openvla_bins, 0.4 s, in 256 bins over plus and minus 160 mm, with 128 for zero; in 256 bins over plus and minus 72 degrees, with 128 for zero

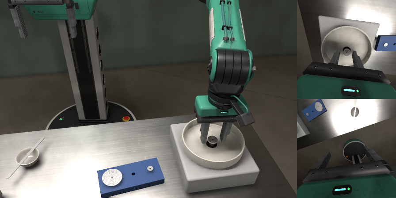R -242 -162 646, 0 78 62, -100 1 -1, 110. L 165 97 677, -1 78 62, -100 4 -7, 40. Camera 589, 0 -78 -62

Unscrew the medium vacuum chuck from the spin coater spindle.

128 128 128 128 128 128 255 128 129 128 128 128 128 0
